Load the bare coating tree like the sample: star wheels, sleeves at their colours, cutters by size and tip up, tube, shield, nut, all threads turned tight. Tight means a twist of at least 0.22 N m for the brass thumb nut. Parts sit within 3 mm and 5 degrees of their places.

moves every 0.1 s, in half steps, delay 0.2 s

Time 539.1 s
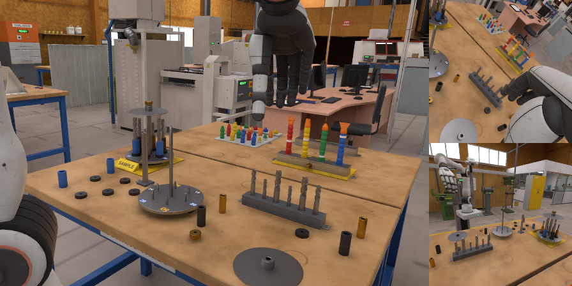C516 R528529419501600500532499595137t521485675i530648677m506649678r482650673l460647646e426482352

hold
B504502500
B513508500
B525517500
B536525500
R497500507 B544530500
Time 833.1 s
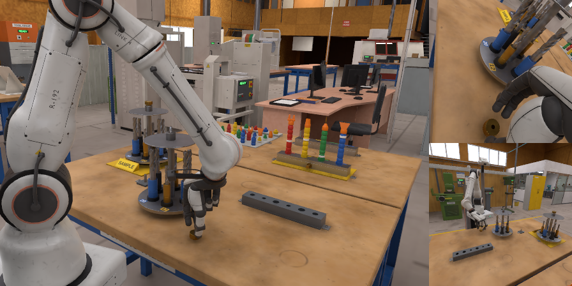C516 R492625467500600500472500596045t521533677i534599678m509599678r486557594l470555584e443485409

R498514499t500504500i500494500m500495500
R498506499t500504500i500494500m500495500
R498502499t500504500i500494500m500495500
Rt500499500i500499500m500495500
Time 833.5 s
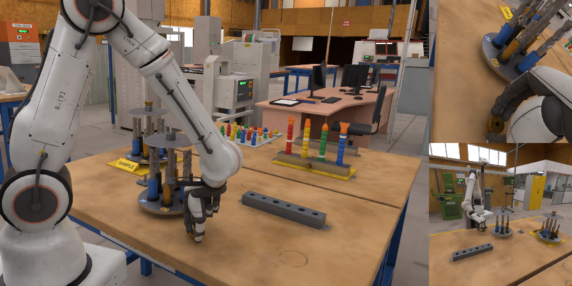C516 R493630467500600500472500596032t522539677i534591678m509592678r486557594l470555584e446486411

Rt500501500i500497499m500499500
Rt501510498i499494498m500497498r500500498l500500499
Rt501519495i498490497m500494496r500500496l501500496
Rr500500496
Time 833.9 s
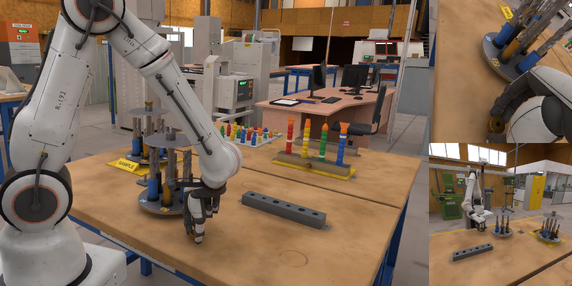C516 R492630467500600500472500596027t521539677i534587678m509587678r486557594l470555584e446486411

Rm500493497r500500496l501501496
R500496500t502516496i499490497m500493498r500500496l501501496
R500484500500498500500r500500496
R500468500500496500500r500501496l500501497
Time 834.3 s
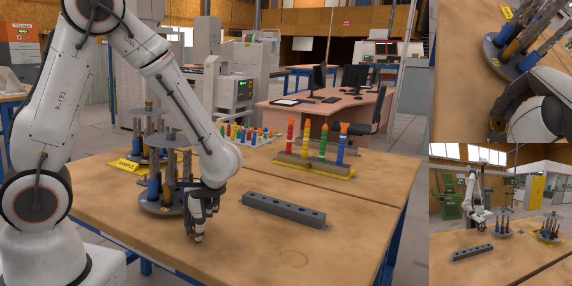C516 R492630467500600500472500596025t521542676i534587678m509587677r486557589l470556580e446487411

R499450502500488500500r499501496l500501497
R499436504500478500500t502517495i498490497m499492497r499501496l500501497
R498414512500468500500t502520495i497488497m499491497r499501496l500501497
R499398520499460502500t503522494i497487496m500490496l500501498
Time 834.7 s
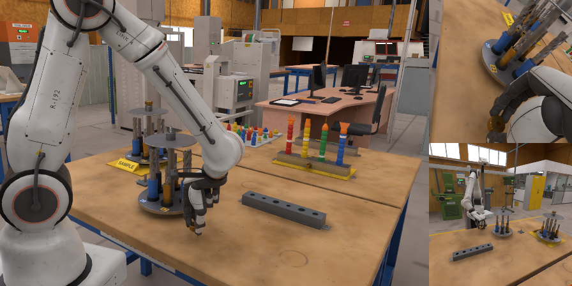C516 R492622468500600500465500594024t521542676i535587678m509587678r486558584l470557575e443485409

R498392532499458502500t503523494m500490496r500502498l500501498
R495390542499456502500l500501499
R490396548498458503500t502523493r500502499
R483400553499460504500
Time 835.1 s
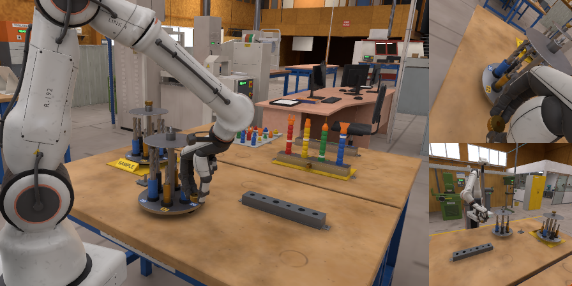C516 R492603472501600501443500582024t522542677i534587679m509587678r486559581l469559573e437484408

R476400555499462504500
R469400555500464503500
R462408560500468503500
R457416570500472503500
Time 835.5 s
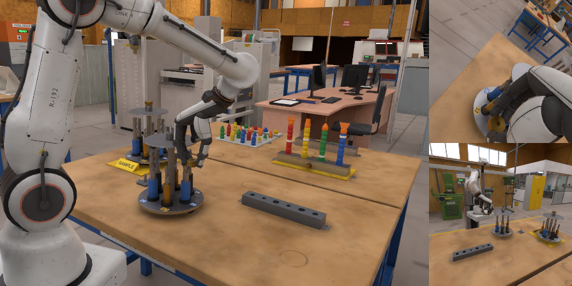C516 R488578484500600501419500558024t521542677i534587679m509587678r486560580l469559572e437484411

R455434585498474503500
R458452594499474502500
R455472597500476503500
R452484592502478504500
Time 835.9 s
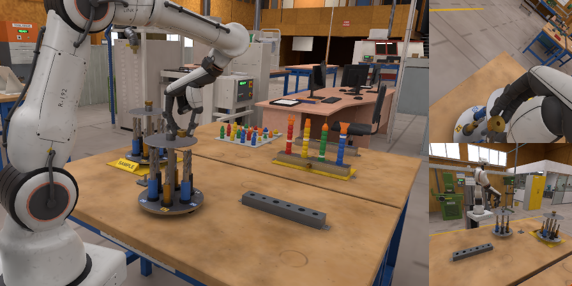C516 R479562501500600500408500539024t521542677i534587679m509587678r486560580l469559572e439486418

R459494570502484501500
R469500545503490500500
R482500519
hold
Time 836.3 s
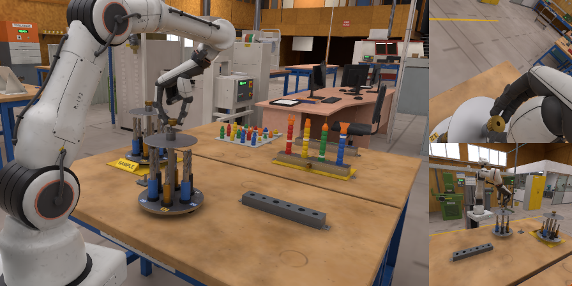C516 R469559519499600499403500525024t521542677i534587679m509587678r486560580l469559572e443491431

R500498497502500501500
R502498497502500501500
hold
R500498497
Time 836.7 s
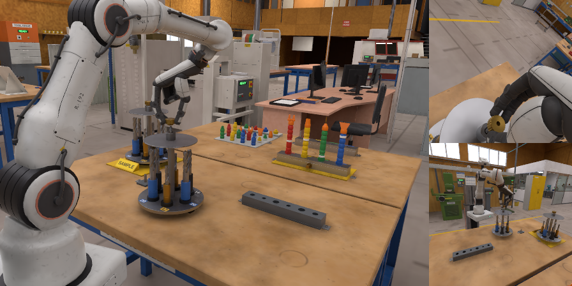C516 R468560520499600500403499524024t521542677i534587679m509587678r486560580l469559572e443492433

hold
hold
R498498496
hold
hold
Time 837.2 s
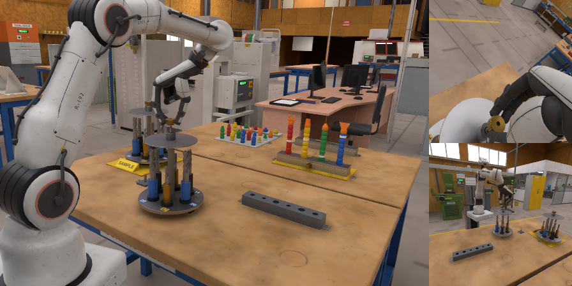C516 R468560520498600500403499524024t521542677i534587679m509587678r486560580l469559572e443492433

hold
hold
R501498498
R503498500
R503500500
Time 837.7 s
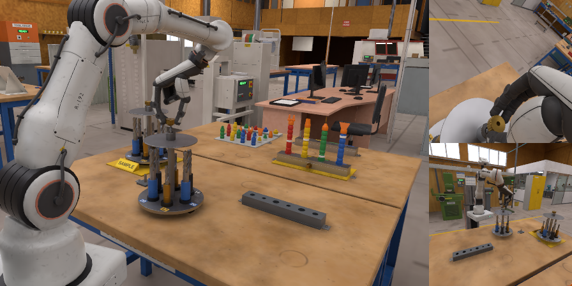C516 R468560520498600500403498524024t521542677i534587679m509587678r486560580l469559572e443492433

R501504498
R500508497
R498508496
R500506497
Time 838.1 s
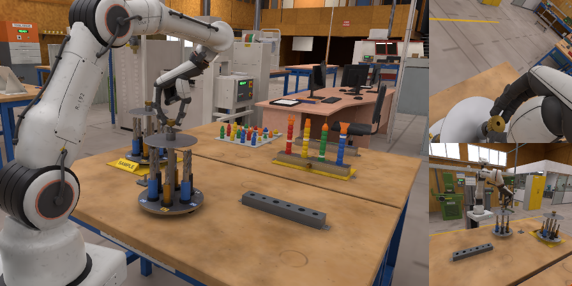C516 R469561521499600500403499524024t521542677i534587679m509587678r486560580l469559572e443492433

R500506497
R500508497
R500508497
R500508497
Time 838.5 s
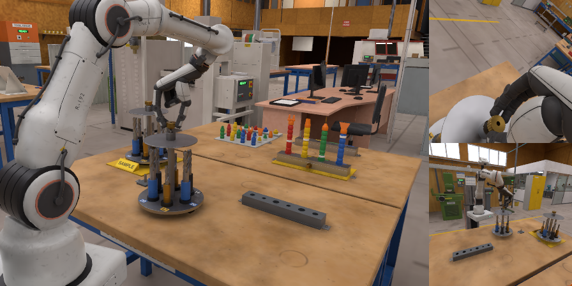C516 R469563520498600500403498524024t521542677i534587679m509587678r486560580l469559572e443492433

R500508497
R500506497
R500498497
hold
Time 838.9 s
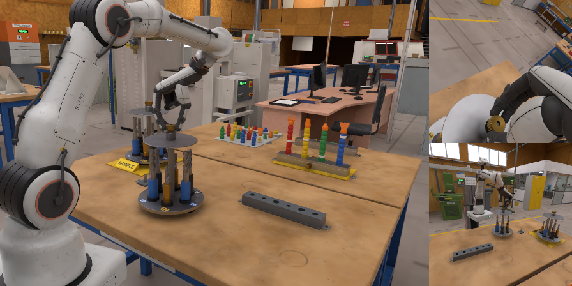C516 R468565520498600500403498524024t521542676i534587679m509587678r486560580l469559572e443492433

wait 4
R500498497500536497500
R497498498500572497500t503525492i498485495m499489495
R497498495500588497500
R498496496501592498500
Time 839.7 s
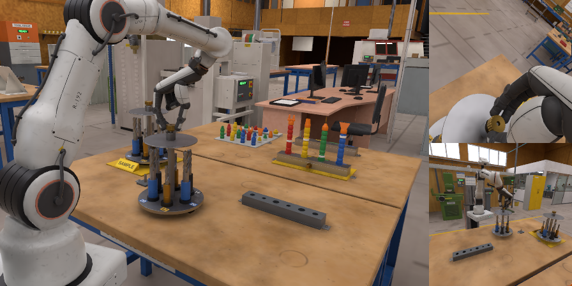C516 R468565521499600499409500541024t521542676i534587679m509587678r486560580l469559572e442490430

R498496496502588497500
R498496496502582497500
R498496496502574497500
R498496496502568497500
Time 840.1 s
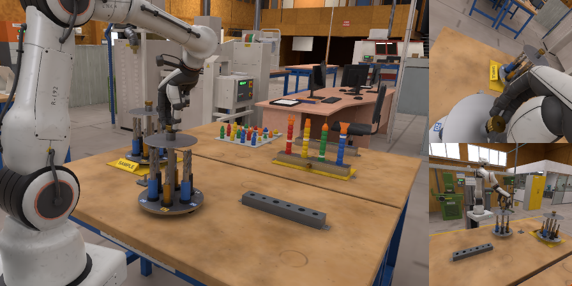C516 R469564521499600498454501589023t520542676i535586678m508587678r486560580l469559572e430483414

R495496496502562497500
R497496498502556497500
R497496498502552497500
R497498498500550497500
